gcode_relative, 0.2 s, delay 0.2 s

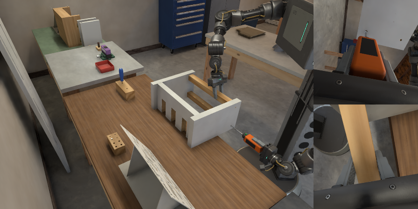R 463 11 170, -18 27 -95, 84 55 0, 38. L 296 269 31, 53 -85 -1, 1 0 100, 42. Base. Camera 786 1167 937, 4 -81 -59, -100 -4 -1

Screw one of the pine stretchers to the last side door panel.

T1 G91 G1 X0.0 Y0.0 Z0.0 A0.0 B0.0 C0.0 S27.8
T2 G91 G1 X0.1 Y-0.6 Z0.0 A0.0 B0.0 C0.0 S31.8
